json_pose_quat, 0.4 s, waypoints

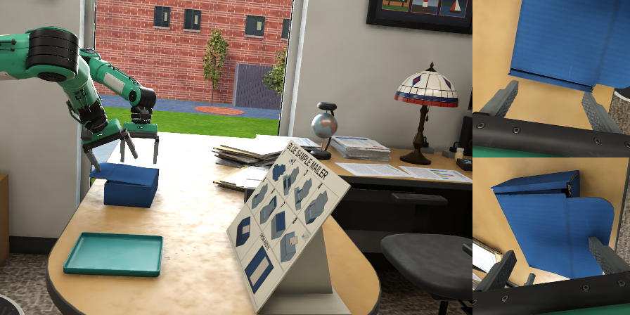R 559 -20 116, 44 21 -87, -90 11 -42, 109. L 625 126 87, -1 -26 -97, -100 8 -1, 96. Base. Camera 628 -1559 502, 19 96 -22, 98 -17 9
{"right": {"position": [0.559, -0.020, 0.116], "rotation": [0.240, -0.661, 0.707, -0.074], "gripper": 0.109}, "left": {"position": [0.625, 0.126, 0.087], "rotation": [0.093, 0.672, -0.729, 0.093], "gripper": 0.096}, "base": [0.000, 0.000, 0.000]}

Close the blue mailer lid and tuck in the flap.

{"right": {"position": [0.559, -0.020, 0.071], "rotation": [0.239, -0.662, 0.706, -0.073], "gripper": 0.110}, "left": {"position": [0.626, 0.119, 0.061], "rotation": [0.089, 0.664, -0.737, 0.086]}}
